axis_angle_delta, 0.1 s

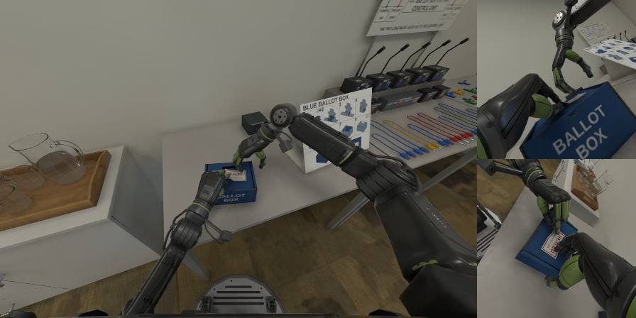R 490 -47 123, 2 -10 -100, -8 99 -10, 59, tips 15 10 124, 21 83 125, 4 83 125, -12 84 122, -27 86 109. L 453 40 112, 78 -32 -53, -49 21 -85, 0, tips 15 -40 125, 17 -51 125, 6 -45 62, -11 -43 56, -22 -42 51. Base. Head 0 46. Camera 102 0 570, 69 0 -72, 0 -100 0

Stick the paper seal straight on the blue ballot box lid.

right position: 0.0 0.0 0.1; rotation: 0.49 -0.87 -0.09 0.1; gripper: 5.8; thumb: 0.0 0.0 0.0; index: 0.0 0.0 0.0; middle: 0.0 0.0 0.0; ring: 0.0 0.0 0.0; little: 0.0 0.0 0.0
left position: 0.0 0.0 0.0; gripper: 0.0; thumb: 0.3 -0.9 -0.3; index: 0.1 0.7 -0.2; middle: 0.0 0.0 0.0; ring: 0.0 0.0 0.0; little: 0.0 0.0 0.0
head: -0.2 0.0
